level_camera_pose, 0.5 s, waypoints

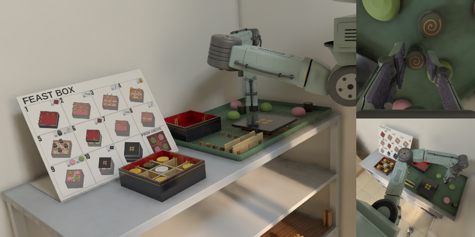R 255 392 1533, 0 100 0, 19 0 98, 31. Base. Camera 458, -3 28 96, 100 10 0
R564598633500600500519500598031 B500500500

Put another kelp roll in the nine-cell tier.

R557587619500600500527500596031
